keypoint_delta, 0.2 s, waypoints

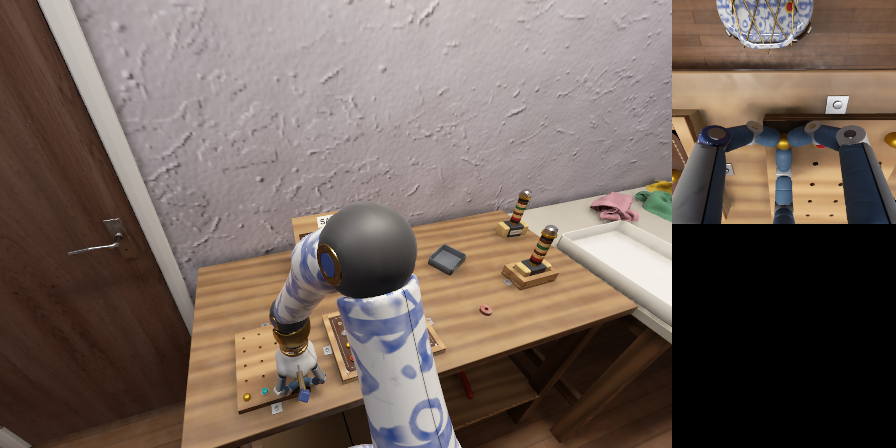R -86 710 366, 1 100 -1, -97 1 23, 11, tips 0 -14 131, 11 6 131, -12 6 132. Base. Camera 729, 0 57 82, 100 0 0

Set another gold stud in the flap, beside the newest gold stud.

R499485500492500503512500497t500508495i488493491m512493491 B500500500
